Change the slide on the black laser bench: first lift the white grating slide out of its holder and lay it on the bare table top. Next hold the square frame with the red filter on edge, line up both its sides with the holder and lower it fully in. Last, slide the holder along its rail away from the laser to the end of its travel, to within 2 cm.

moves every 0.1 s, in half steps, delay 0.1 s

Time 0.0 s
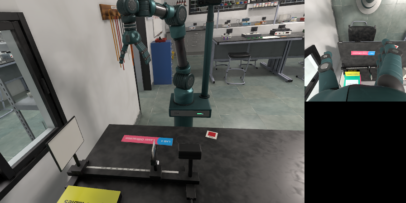C528 R472549461500600500599500483126t500424645i535574647m512574647r488574647l465574647

hold
Ri500503499l500503499
Ri500511495l500511495
Ri500517491l500517491
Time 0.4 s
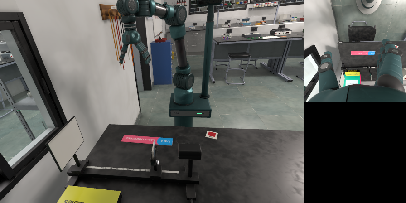C528 R472549461500600500599500483126t500424645i535575646m512574647r488574647l465575646

Ri500521487l500521487
Ri500516489l500516489
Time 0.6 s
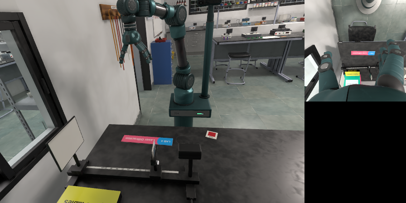C528 R472549461500600500599500483126t500424645i535586641m512574647r488574647l465586641

Ri500511492l500511492
Ri500507495l500507495
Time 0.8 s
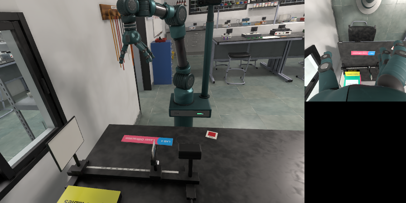C528 R472549461500600500599500483126t500424644i535598633m512574647r488574647l465598633

hold
Ri500502498l500502498
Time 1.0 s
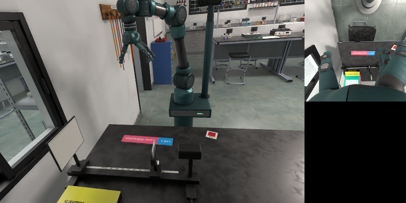C528 R472549461500600500599500483126t500424644i535602630m512574647r488574647l465602630

R498500490500504500500t500504500m500496500r500496500
R495498478499512502500t500507500m500493500r500493500
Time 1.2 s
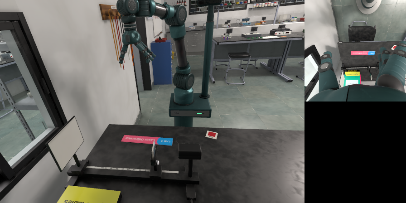C528 R472549461500600500599500483126t500424644i535601631m512573647r488573647l465601631

R489498454496526502500t500510500m500490500r500490500
R484496432495540503500t500510500m500490500r500490500
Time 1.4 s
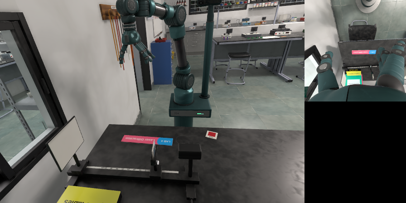C528 R471548459499600499598500478121t500429645i535598633m512568647r488568647l465598633

R481498404492552504500t500509499m500490499r500490499
R479498384489564504500t500508499m500490499r500490499
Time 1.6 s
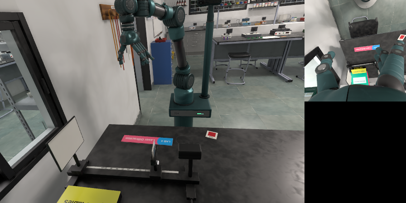C528 R470548451498600498593501463109t500435645i535598633m512561647r488561647l465598633

R484502372487568503500t500507500m500490500r500490500
R486506366486572501500t500507499m500489500r500489500
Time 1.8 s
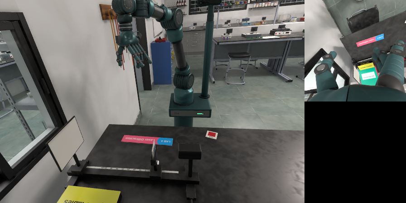C528 R468548439496600494583500444098t500439645i535598633m512555646r488555646l465598633

R495512366487572500500t500507500m500489498r500489498
R503518362486574498500t500508500m500488493r500488493
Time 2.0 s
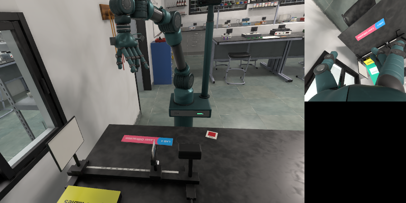C528 R467549426495599491567497425088t500442645i535598633m512548647r488548647l465598633

R510526360484574497500t500509500m500489489r500489489
R516530362481572495500t500510499m500489487r500489487
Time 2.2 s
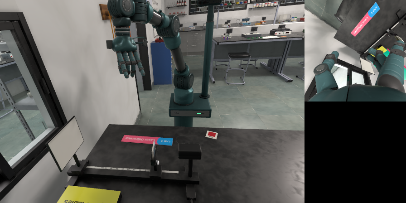C528 R467551413493599488546493411077t500445645i535598633m512540642r488540642l465598633

R524538361481574492500t500510496m500490491r500490491
R531544365481572492500t500511492m500495495r500495495
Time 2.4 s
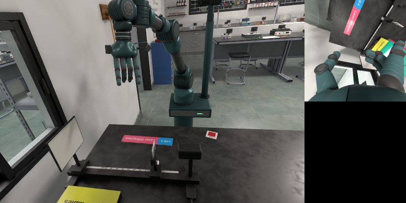C528 R469554399492598484522486403065t500450645i535598633m512533634r488533634l465598633

R538552370482570490500t500510489m500497498r500497498
R543556377482566487500t500510487m500497499r500497499
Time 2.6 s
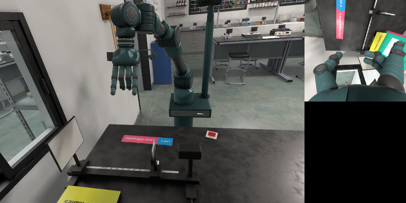C528 R472559386490598480497480402054t500457641i535598633m512529631r488529631l465598633

R547560381480564486500t500509490m500497500r500497500
R552564384482562485500t500509494
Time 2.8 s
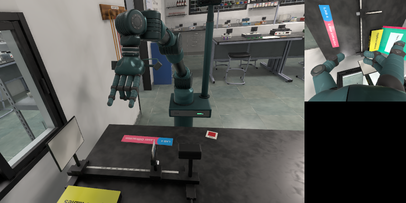C528 R477565374490597477474475407046t500464633i535598633m512528631r488528631l465598633

R554564394482560485500t500500502i500504497m500497499r500497499l500504497
R555564403483556483500t500496503i500505496m500499500r500499500l500505496
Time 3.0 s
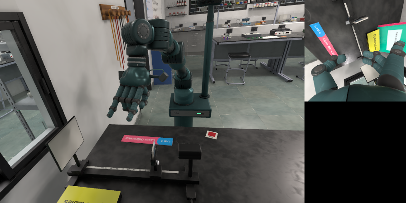C528 R483573361490595472449471419039t500469629i535598633m512526631r488526631l465598633

R552558416484550484500t500499500
R543550432487540487500t500502498
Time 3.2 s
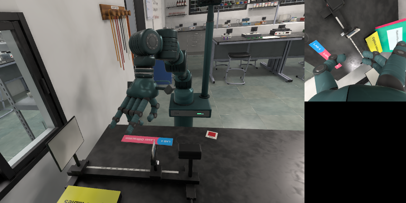C528 R488578354490595469437470428041t500466631i535601631m512526630r488526630l465601631

R535536451491528490500t500503498
R524526465494520492500t500503499
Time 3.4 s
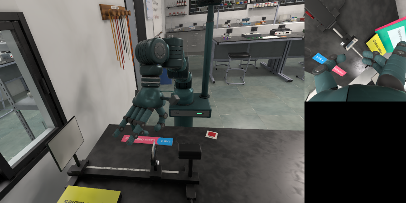C528 R493583347490594467426470440040t500468629i535602630m512526631r488526631l465602630

R514514480497512495500t500503499
Rt500503500
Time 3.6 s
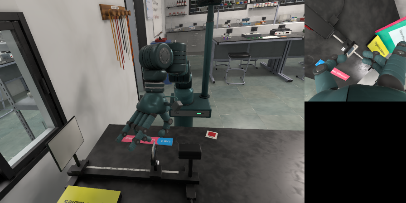C528 R494585344490594466423471444039t500469629i535602630m512526631r488526631l465602630

hold
Rt500502500
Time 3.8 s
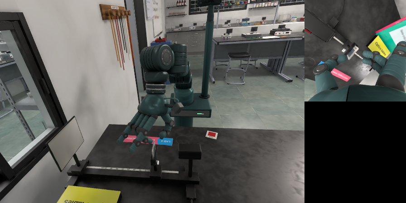C528 R494585344490594466422471444037t500471629i535602630m512526631r488526631l465602630

hold
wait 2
R498500499498502499500
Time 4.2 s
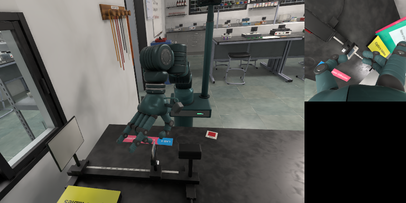C528 R494585344490594466422471444036t500471629i535602630m512526631r488526631l465602630

R496500499498506499500
R493502499498512499500
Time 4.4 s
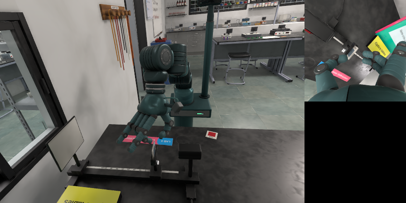C528 R494585344490593466421471445036t500471629i535602630m512526631r488526631l465602630

R490502500500516497500
R490502497500520497500
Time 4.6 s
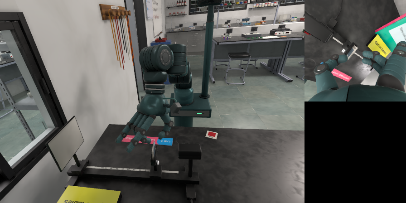C528 R493585344489593466418472450036t500471629i535602630m512526631r488526631l465602630

R488502498498522496500
R491502498497526495500
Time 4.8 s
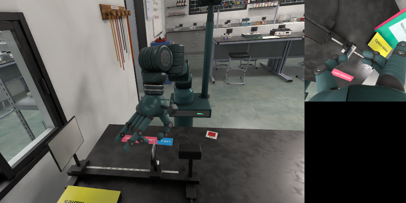C528 R492585344488593467414473456036t500471629i535602630m512526631r488526631l465602630

R490504497496528492500
R493502499496530492500
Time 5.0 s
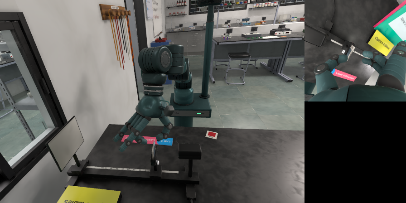C528 R491585344487593467410475465036t500471629i535602630m512526631r488526631l465602630

R494506498496530489500
R498506499496530489500
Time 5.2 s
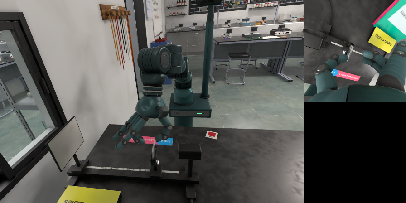C528 R491586344486593467407476472036t500471629i535602630m512526631r488526631l465602630

R500510500496528489500
R504508501495528488500
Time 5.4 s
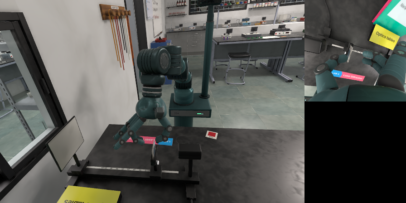C528 R490587343487593467404480482036t500471629i535602630m512526631r488526631l465602630

R506510502495526488500
R507508504496522489500
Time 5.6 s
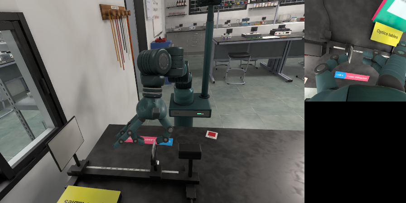C528 R491588344488593466401485494036t500471629i535602630m512526631r488526631l465602630

R509506505498518490500
R506508505498516493500
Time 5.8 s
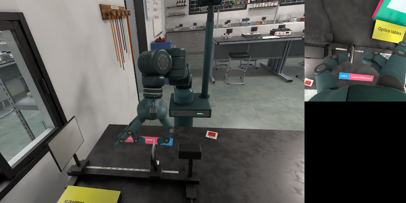C528 R492588344489593466401487499036t500471629i535602630m512526631r488526631l465602630

R505506504498512493500
hold
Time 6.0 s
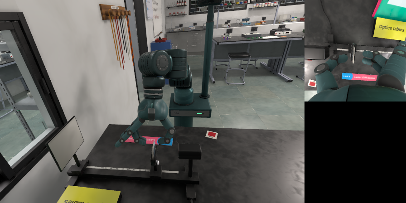C528 R492589344489593465401491505036t500471629i535602630m512526631r488526631l465602630

hold
hold
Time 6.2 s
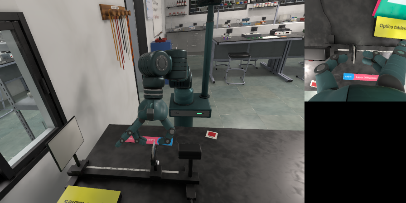C528 R492589344490593466401491506036t500471629i535602630m512526631r488526631l465602630

hold
R500504500500502500500t500503500m500496500r500496500
R500508500500504500500t500505500m500495500r500495500
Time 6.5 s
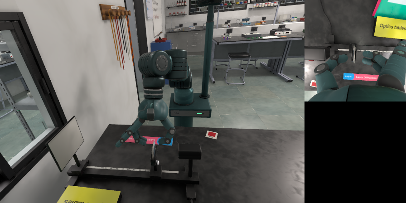C528 R492589344490593466401491506036t500471629i535602630m512526631r488526631l465602630

R502516501500506497500m500495500r500495500
R502522501500508497500t500504500m500495500r500495500
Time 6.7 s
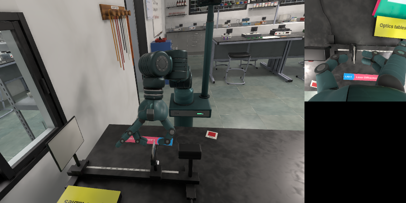C528 R492590344490593466401491507032t500473629i535602630m512523631r488523631l465602630

R500526500500508497500t500503499m500495500r500495500
R501524498500508497500t500503499m500495500r500495500
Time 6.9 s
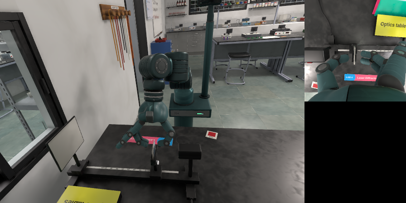C528 R492592345490593466401493510026t500475629i535602630m512520631r488520631l465602630

R500520500500508497500t500504499m500495500r500495500
R503514500t500504500m500495500r500495500
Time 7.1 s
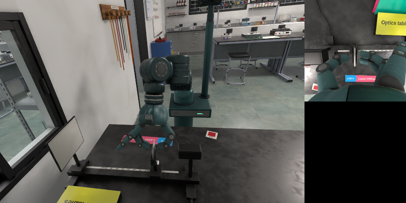C528 R492594345490593466401494512023t500476629i535602630m512517631r488517631l465602630

R500506500t500504500m500495500r500495500
Rt500505500m500495500r500495500
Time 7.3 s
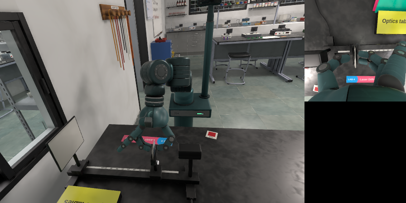C528 R493596345490593466401494514018t500478629i535602630m512515631r488515631l465602630

Rt500505500m500495500r500495500
Rt500505499m500495500r500495500
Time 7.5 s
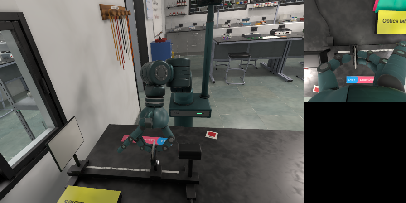C528 R492596344490593466401494514014t500480629i535602630m512512631r488512631l465602630

Rt500505499m500495500r500495500
Rt500505499m500495500r500495500
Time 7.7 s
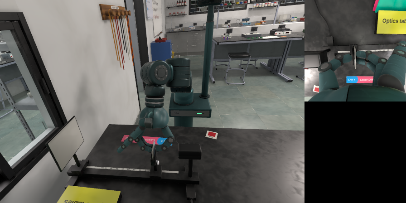C528 R492596344490594466401494514007t500483629i535602630m512508631r488508631l465602630

Rt500505500
Rt500505500
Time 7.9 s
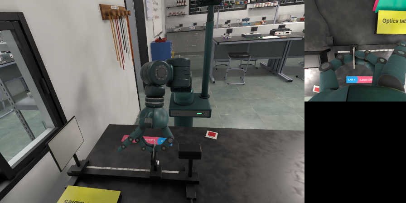C528 R492596344490594466401494514002t500485629i535602630m512505631r488505631l465602630

Rt500501499m500499499r500499499
R500496500t500502498i500499501m500497498r500497498l500499501
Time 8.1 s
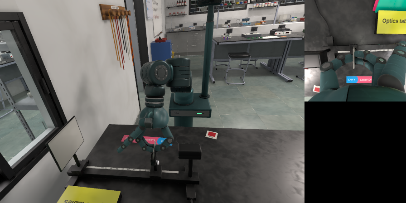C528 R492596344490593466401494514000t500487629i535602630m512505631r488505631l465602630

R500486500t500503497i500495504m500496497r500496497l500495504
R500474500i500492506m500497498r500497498l500492506
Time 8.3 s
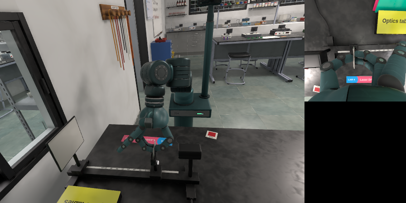C528 R492596344490594466401494514000t500487629i535601630m512505631r488505631l465601630

R500464500i500493506m500497498r500496498l500493506
R500464500i500493505m500497499r500497499l500493505
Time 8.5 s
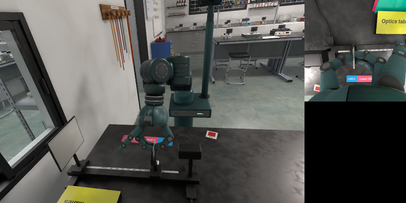C528 R492593344490594466401494514000t500487628i535597634m512504630r488504630l465597634

R500466500t500503499i500493504l500493504
R499468507498504499500i500496503l500496503
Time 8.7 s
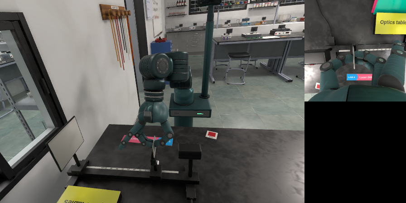C528 R493590344490594466401494514000t500487628i535593637m512504630r488504631l465593637

R497462519498510499500i500496502l500496502
R495460527501516498500
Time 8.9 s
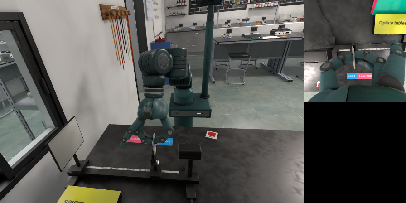C528 R492586345489593466401495516000t500487628i535590639m512504631r488504631l465590639

R496466530503520500500i500499500l500499500
R502478533504524501500i500499501l500499501
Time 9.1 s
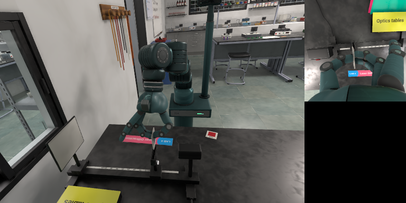C528 R492583347488594467402495520000t500487628i535587641m512504631r488504631l465587641

R510490532503526503500t500502499
R520504532503528505500i500499501l500499501
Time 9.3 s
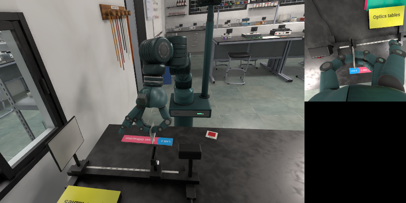C528 R492580351485594470405494530000t500487628i535587641m512504631r488504631l465587641

R530520530502528507500i500500499l500500499
R544534531501526506500
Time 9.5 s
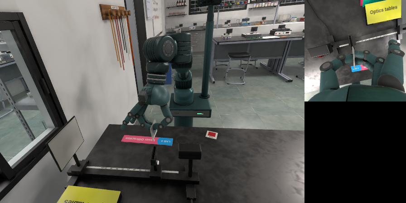C528 R494581354481594472408492539000t500487628i535586641m512504631r488504631l465586641

R558548530499524504500
R575560531493520502500
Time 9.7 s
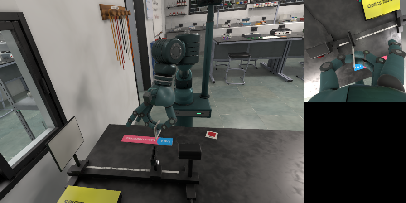C528 R497583356477594475411490545000t500487628i535586641m512504631r488504631l465586641

R599574538488518498500
R629592539487518494500
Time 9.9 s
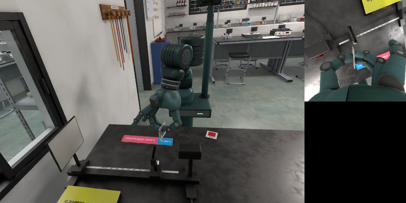C528 R501587359473593476415489551000t500487628i535587640m512504631r488504631l465587640

R635590544488514490500
R632584547489512485500
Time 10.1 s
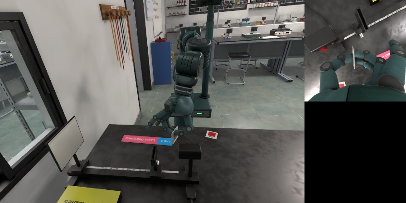C528 R514597363473593473418492556000t500487628i535587640m512504631r488504631l465587640

R627580554490510484500
R613572552493508484500
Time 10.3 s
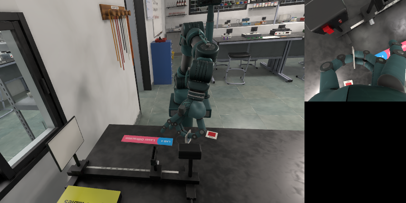C528 R530607368477592470421500561000t500487628i535587640m512504631r488504631l465587640

R591568547496504486500
R562562535497504487500
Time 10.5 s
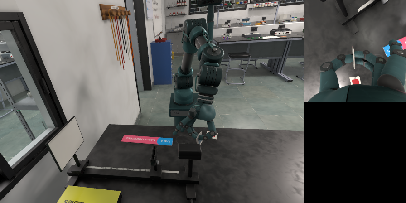C528 R541614374481593468422505563000t500487628i535587640m512504631r488504631l465587640

R532556518
R508546506
